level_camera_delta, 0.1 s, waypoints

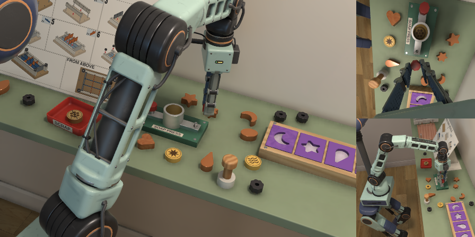R 144 750 1009, 0 100 0, -5 0 100, 27. Camera 1794, 6 62 78, 100 -9 0

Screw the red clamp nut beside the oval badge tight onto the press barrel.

R491503504500447500473
